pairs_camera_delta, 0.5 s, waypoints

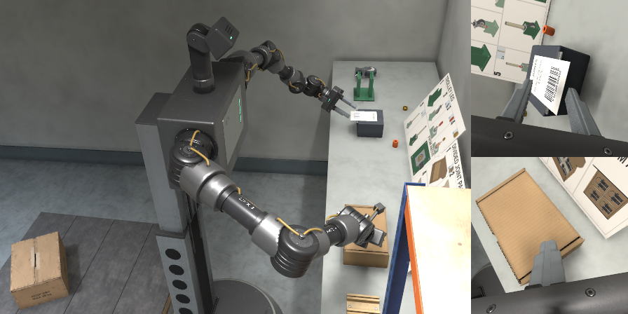R 437 256 1654, 42 26 87, 82 30 -48, 0. L 517 -208 2311, 83 55 -6, -40 67 63, 46. Base. Camera 1394, -7 -78 -62

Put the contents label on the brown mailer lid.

R: position x=+0 y=+0 z=+0 grip=+1 | L: position x=+12 y=+8 z=-1 rotation rx=+0.2 ry=+0.5 rz=+0.5 | base forward=+0 left=+0 turn_left=+0.0
